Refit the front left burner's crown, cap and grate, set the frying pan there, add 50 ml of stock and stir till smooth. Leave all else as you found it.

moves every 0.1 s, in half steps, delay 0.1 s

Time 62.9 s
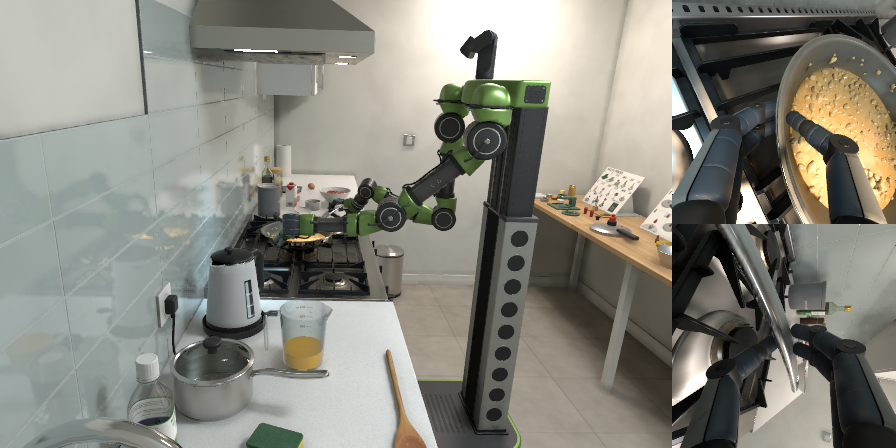C517 R499641774427531561476405520013t500486646i512515646m488516647e618631730 L447650687451567556550469581003t500511645i512491647m488491647e550602629

Rt500500499i500496500m500501500 Lt500499500i500501500m500501500
Rt500502499i500501500m500499500 Lt500492496i500507497m500505498
Rt500510496i500495498m500492498 Lt500485491i500513493m500511494
Rt500518492i500488495m500486495 Lt500479488i500517491m500515492
Rt500523488i500483492m500482492 Lt500481489
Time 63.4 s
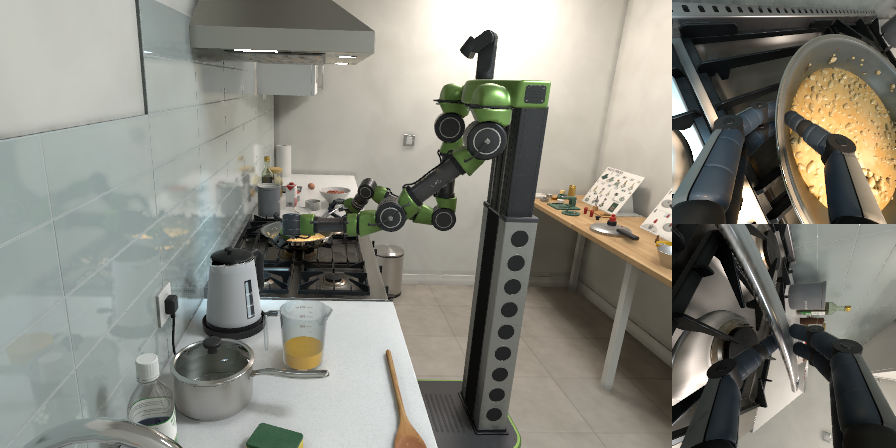C517 R499641775427531561476405520011t500487645i512514646m488516647e618631730 L447650687452567556550469581000t500508645i512492647m488495646e550602630

Ri500484493 Lt500481489i500517491
Rt500521489m500483493
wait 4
R503496497
hold
hold
R503490497 L503490497
R503484497 L503482497
R503474495 L510468489500498500500
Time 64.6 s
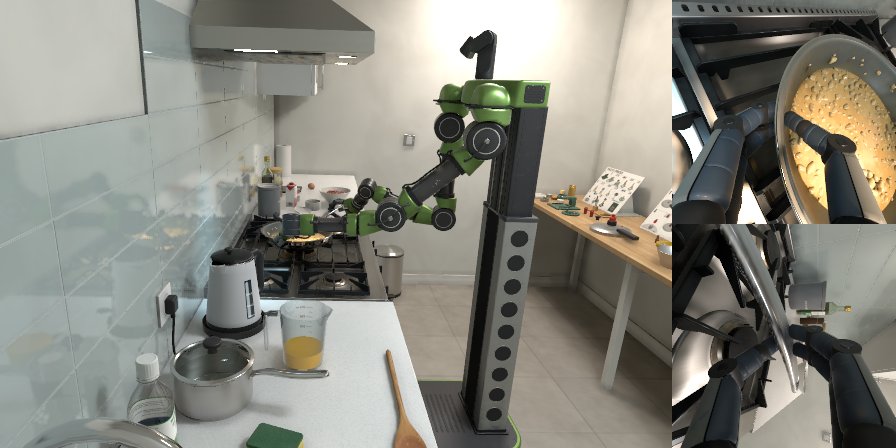C517 R499641775427531561476405520008t500489645i512512646m488514646e618631730 L447650687452568556550469581000t500507644i512493646m488495645e550602630

R504466491500498502500 L517458477500496502500
R508466473500494502500 L533458452500492502500
R511468452500490502500 L550472430500488502500
R512478433500486500500 L563484412502484501500
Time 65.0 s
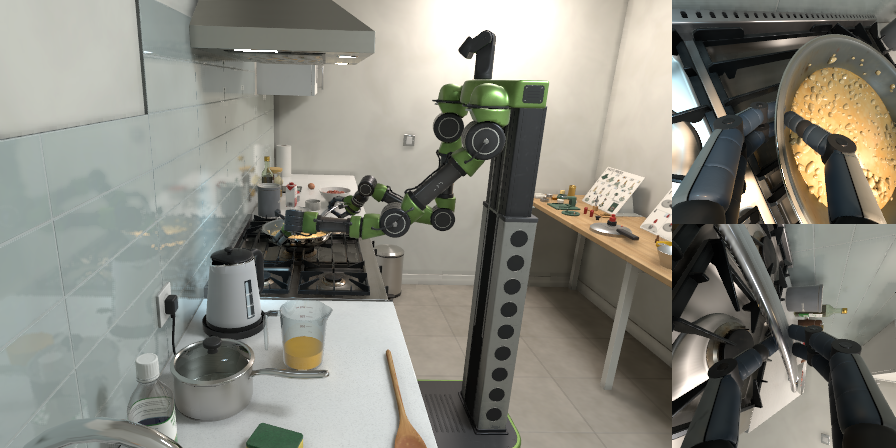C517 R499636771425531559476405519008t500488645i512512646m488514646e618631730 L451646681450568553547469583000t500507644i512493646m488495645e557609627

R511486421500484500500 L568484402502484501500
R510492415500482500500 L568486402502484501500
R509494413500480500500 L569488404500484502500t500482490i500519490
R509496413500480500500 L570492408500484500500
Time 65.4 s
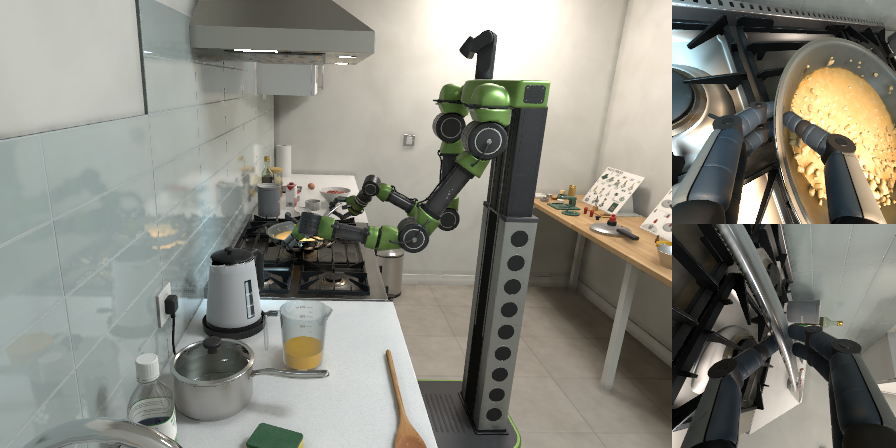C517 R501635760421531553474405517008t500488645i512512646m488514646e621631730 L460645667445567549540469586000t500506643i512491647m488494646e568618622

R507496412499480502500 L571492412500484500500t500484492i500521490m500516493
R509496411499480502500 L571492412500484500500
R508496409499480502500 L571494414500484502500t500486492i500523488m500518491
R508496407500478500500 L571494414502484501500t500488493i500525487m500520490
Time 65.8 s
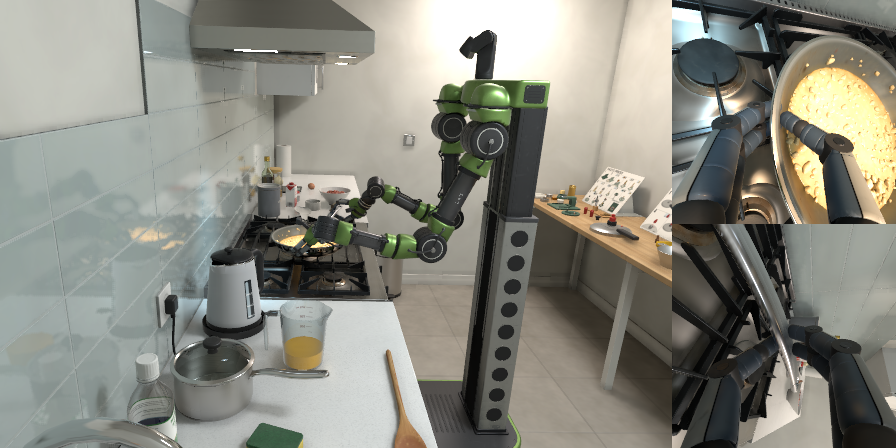C517 R502635747416531545473405514008t500488645i512512646m488514646e625631731 L470645652441568543531470590000t500503643i512489648m488491647e582624618

R505496406500478500500 L572494416502486501500t500485491i500521490m500518491
R505496406498478500500 L570492419502486501500
R505496406498478500500 L570494419500486500500
R507496405498478500500 L570494419500484500500
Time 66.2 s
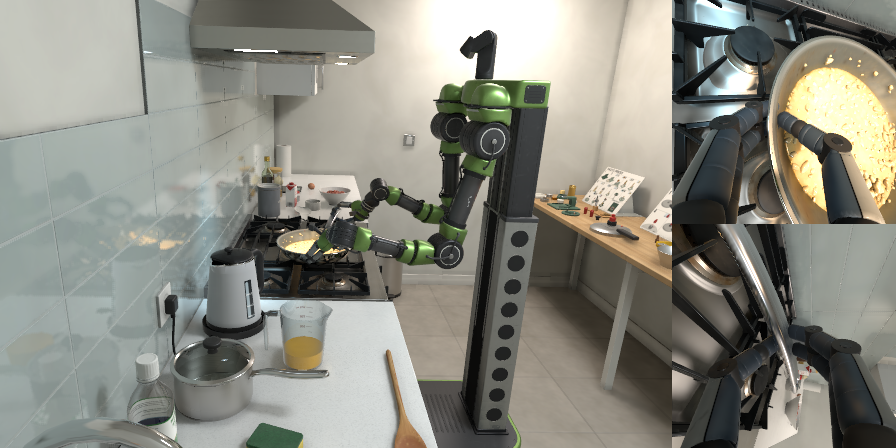C517 R502635734412531536471405511008t500488645i512512646m488514646e626631733 L480645636436567537522469593000t500500641i512486649m488488648e594628616

R507496405498478500500 L570494419500484500500t500489493
R507496405498478500500 L570492419502486501500i500525489m500522490
R507498405498478500500 L568492419502486501500
R508500409498478500500 L568494419502486501500
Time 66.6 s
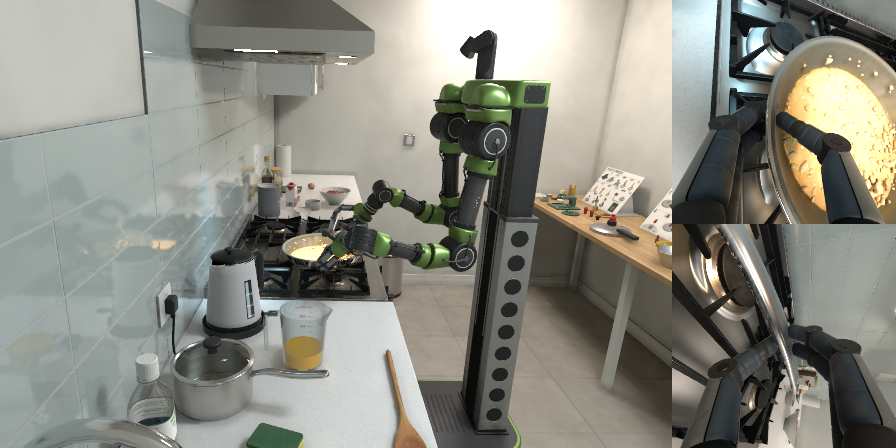C517 R503635718408531525470405507008t500488645i512512646m488514646e625631735 L492645619433568530512469594000t500500641i512485649m488487648e607631616

R506506418498480500500 L567496421500486500500
R505512439 L560502434500488500500
R504516460 L549510447500490500500
R503518481498496500500 L533518467
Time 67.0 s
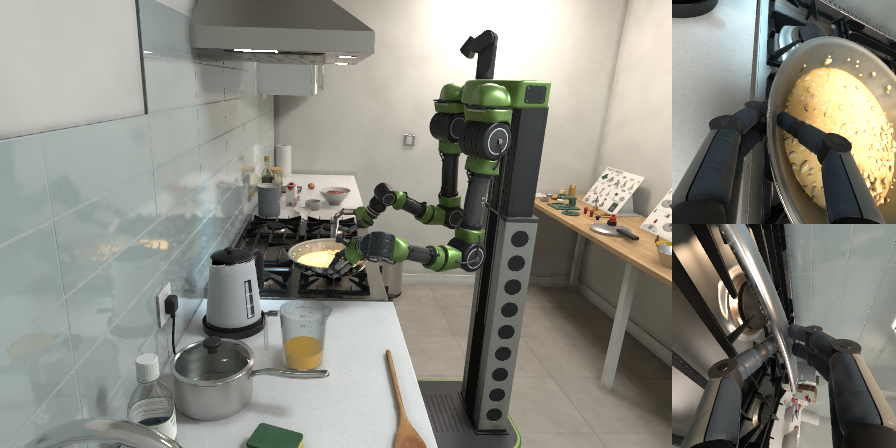C517 R504637707407531518470405505008t500488645i512512646m488514646e624631735 L501646607431568525504469595000t500501641i512487649m488489648e613631618

R502518493 L518520483t500487493i500523490m500520491
R502516501 L509518494
R503510505 L504512499t500485491i500520491m500517492
R503504505 L504506499
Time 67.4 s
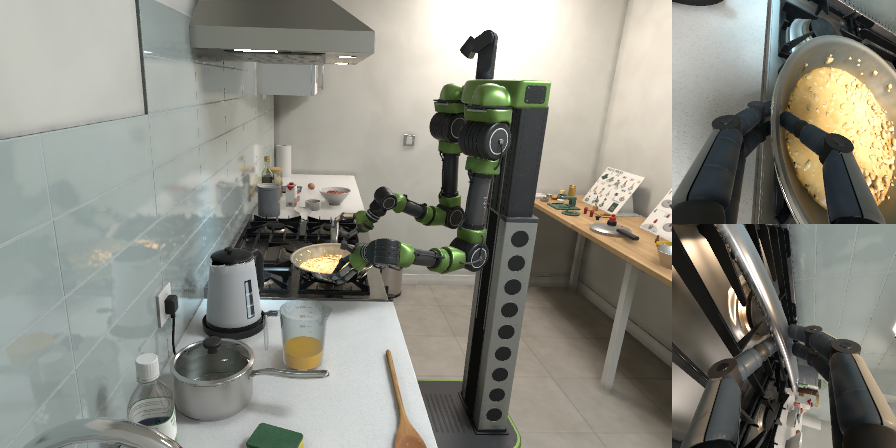C517 R504640706406531516470405505008t500488645i512511646m488514646e625631736 L503649605431568524503469595000t500503642i512488649m488491647e614631618

R505502505
hold
L504502499500500500500
hold
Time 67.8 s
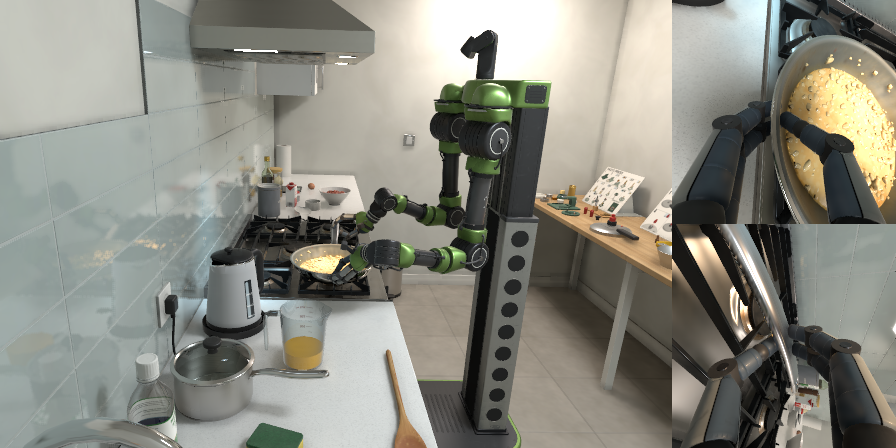C517 R504640706406531516470405505008t500488645i512511646m488514646e625631736 L503649605430567524503469595000t500503642i512489648m488491647e615631618

hold
R501500504t500517492i500489495m500488495 L502508500t500488494i500514494m500512495
Rt500506498i500496499m500496499 Lt500496498i500505498m500504498
Rt500499500i500501500m500501500 Lt500501500i500499500m500499500
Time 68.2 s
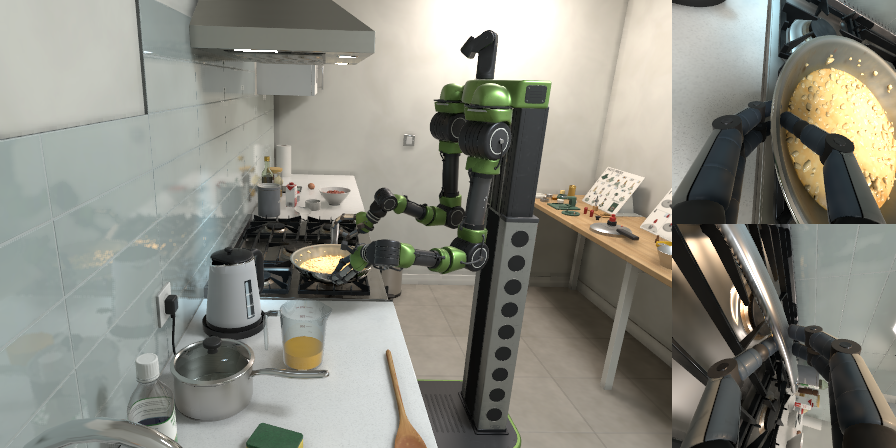C517 R504640706406531516470405505008t500488645i512511646m488514646e625631736 L503650605430567524503469595000t500504642i512489649m488491647e615631618

Rt500498500i500502500m500502500 Lt500502500i500498500m500498500
Rt500498500i500504500m500504500 Lt500503500i500497500m500496500
Rt500497499i500504500m500504500 Lt500503500i500495500m500495500
Rt500487499i500512500m500511500 Lt500515502i500489499m500488500
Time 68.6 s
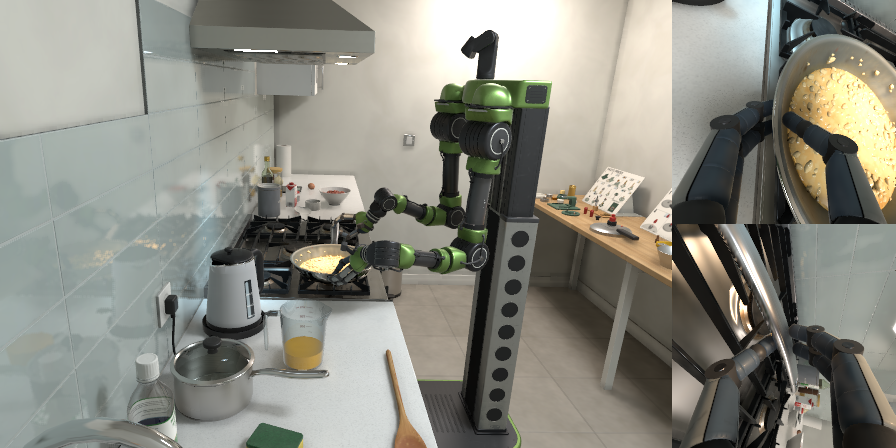C517 R504640706406531516470405506014t500485646i512514646m488517646e625631736 L503650605430567524503469595003t500508643i512486649m488488647e614631618

Rt500488500i500511501m500508500 Lt500518502i500491498
Lt500514502i500494499
Lt500505501i500498499m500497499
Rt500499500m500501500
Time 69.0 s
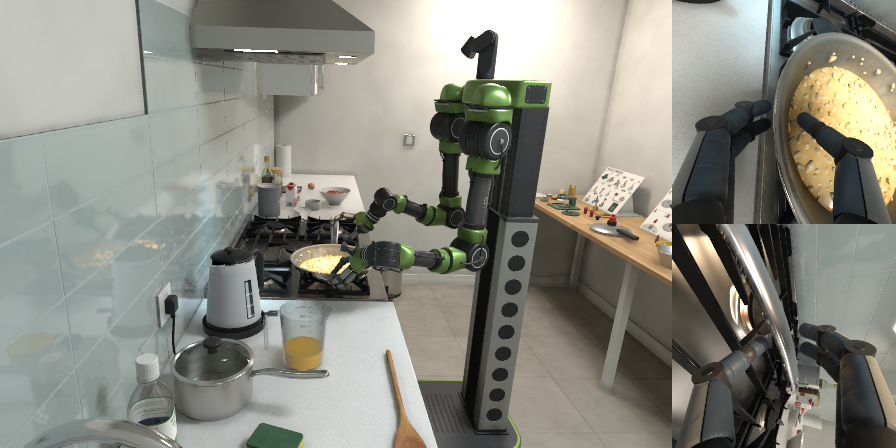C517 R504641706406531516470405506035t500473645i512525647m488525646e625631736 L503651605430567524503469595029t500524645i512477647m488478647e615631618

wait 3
Li500501500
R503498503 L502498501
R501500504
hold
hold
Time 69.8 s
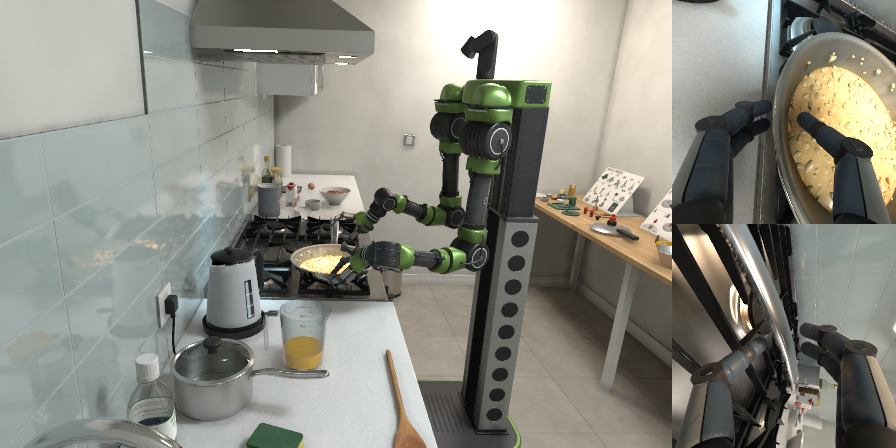C517 R504641707406531517470405506036t500473645i512525647m488526646e625631736 L503651605430567524503469595028t500523645i512478647m488478646e615631618

hold
R514494499t500496500i500505500m500505500 L501486498
R528490495t500487500i500513500m500513500 L502472493
R548484492t500480500i500521500m500521500 L501454487
R559476489498498499500t500475500i500526500m500525500 L503442481
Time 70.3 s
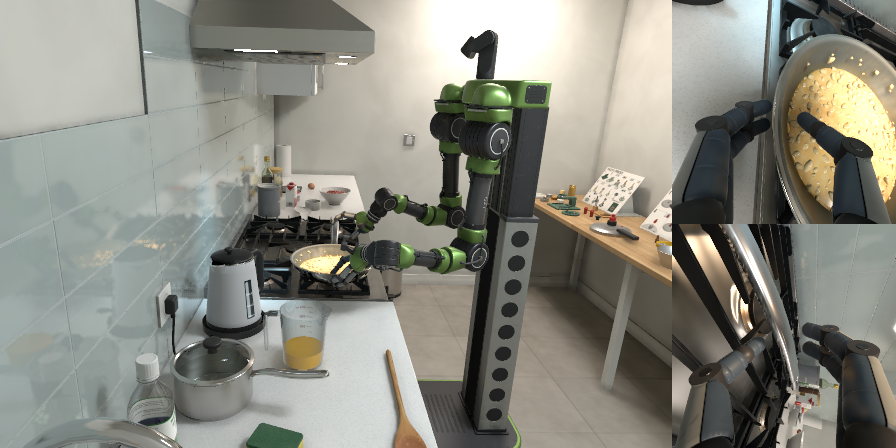C517 R506640706406531517469405506051t500465645i512533647m488533647e627630737 L503648604430567524503469595028t500523645i512478647m488478646e614631618

R559466479490496492500t500476500i500528500m500525500 L504432468498496500500
R548456469478494485500t500472500i500523500m500527500 L511428454494494501500
R526448456465490476500t500479500i500519500m500517501 L523434428489486505500
R506442449453486468500i500513499m500510500 L536442404483480506500
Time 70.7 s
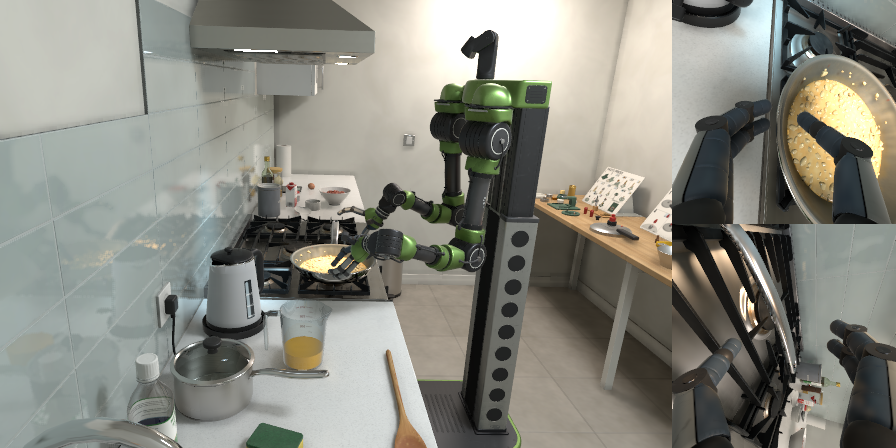C517 R515635703408537512465407511115t500433646i512564648m488565647e628630738 L504638598429567522501471596028t500523645i512478647m488478646e611631616

R487442441446482464500i500507499m500506499 L544448388479474507500
R480446435443482463500m500504499 L547452383477472508500
R472456429441480463500 L548454381475472508500
R468468423441480461500 L548454381475472508500
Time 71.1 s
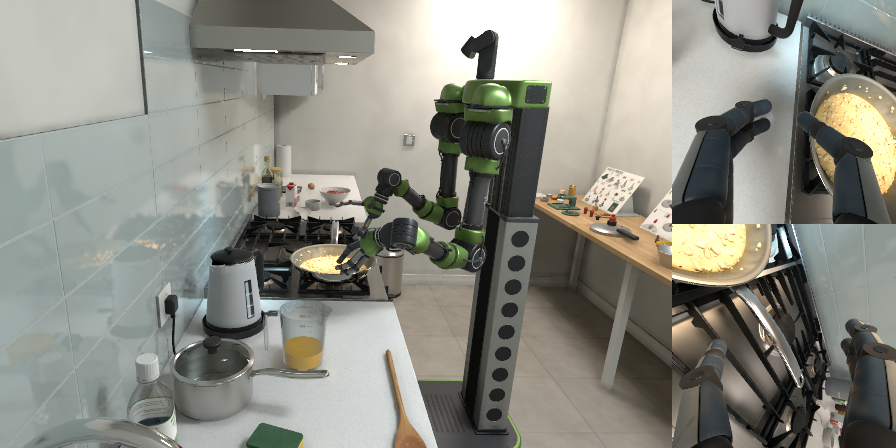C517 R514628694415553494448420530126t500425646i512574647m488573647e618631732 L509631583425566507491480597028t500523645i512478647m488478646e612631615

R463480417441480461500 L548452381475470508500
R459490409443482461500 L548452381475470508500
R455498404443482461500 L548452381475470508500
R454504400441482461500 L548454381475470508500
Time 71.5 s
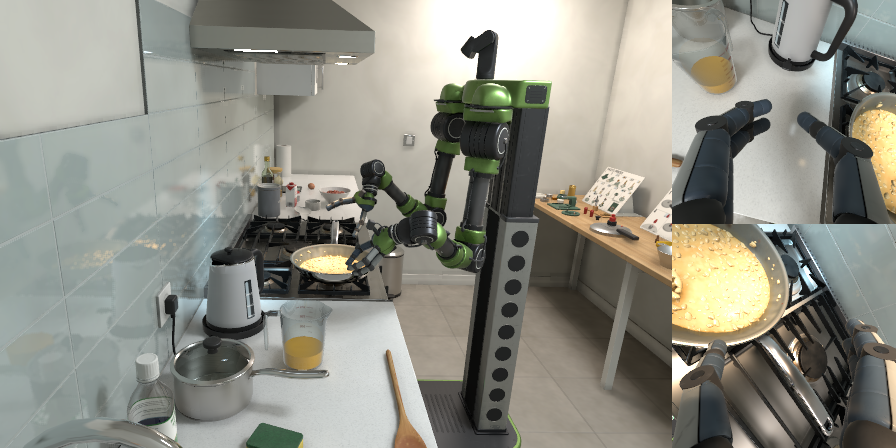C517 R509624680430563467429446546126t500425646i512574647m488574647e602630727 L517623563423562486476492597028t500523645i512478647m488478646e612631613

R452510401441482461500 L548454381475472508500
R453512403441482463500 L547454383475472508500
R458510414449484468500 L543458399477476508500
R466508430456488474500 L535466417483478506500
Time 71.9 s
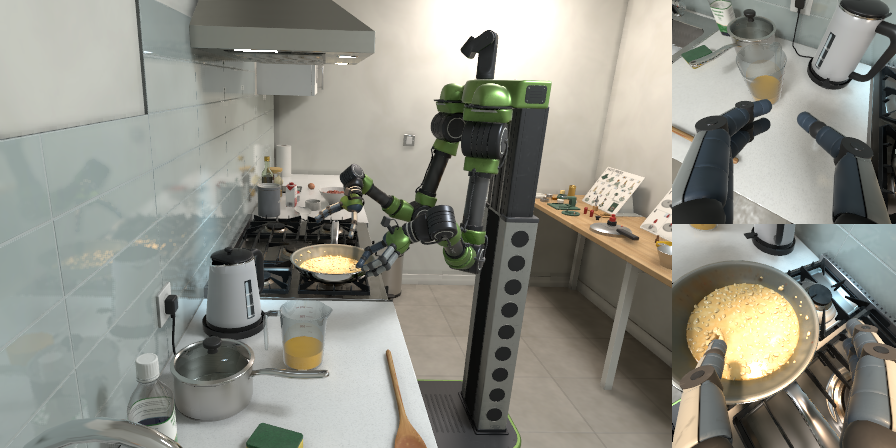C517 R501626661451561438415483550126t500425646i512574647m488574647e586627723 L525615540424554464460504591028t500523645i512478647m488478646e610630607

R478504454471492483500 L524478447489486505500
R490502476 L514486472
L508492490496496501500
R502500500498500499500
